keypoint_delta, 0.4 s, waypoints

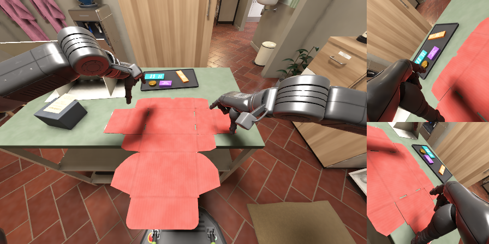R 133 330 276, -7 99 12, -49 -14 86, 72, tips 15 -12 123, 16 105 124, 6 44 74, -10 40 66, -22 39 60. L -184 300 396, -10 99 12, -31 8 -95, 72, tips 15 12 123, 16 -106 124, 6 -44 74, -10 -40 66, -21 -39 60. Base. Head 0 41. Camera 442, 0 78 62, 100 0 0

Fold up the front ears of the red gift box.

R500500500497500504501501496t500500500i500500500m500500500r500500500l500500500 L420527399518505512544499490t500500500i500500500m500500500r500500500l500500500 B500500500 E499500
